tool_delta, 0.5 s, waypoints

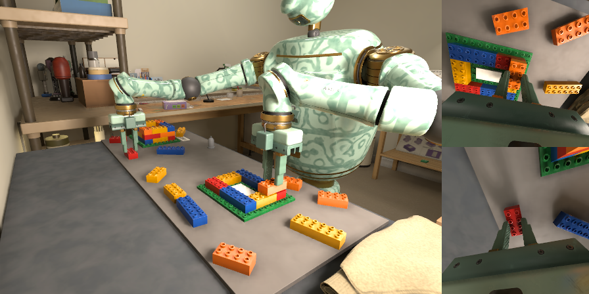R -313 283 877, 0 100 -1, 84 0 54, 24. L 122 253 566, 0 100 -1, 58 -1 -81, 24. Base. Camera 323, 0 30 95, 100 0 0

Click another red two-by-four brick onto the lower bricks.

R501500503499500500476 L499500510500500500476 B500500500
